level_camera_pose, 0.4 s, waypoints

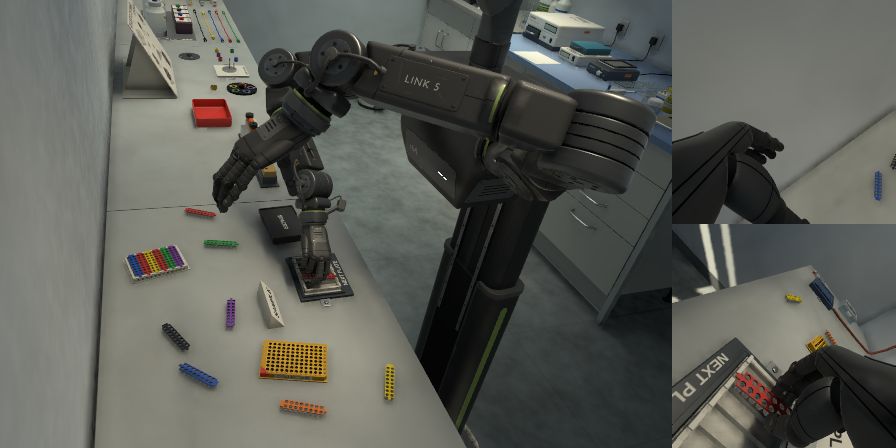R 48 775 924, -9 99 -6, 31 -2 -95, 13, tips 13 27 104, 20 52 105, 5 52 105, -9 36 47, -18 35 42. L -59 380 609, 0 100 0, 93 0 38, 81, tips 13 10 103, 18 -89 104, 3 -90 105, -11 -90 102, -24 -88 86. Base. Camera 810, 7 56 82, 99 -12 0
R512694481491599494531498405013t500500500i500500500m500500500r500500500l500500500 L485595402500600500593500538081t500500500i500500500m500500500r500500500l500500500 B500500500

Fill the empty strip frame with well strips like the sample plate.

R512694481491599494531497405018t500497500i500503500m500503500
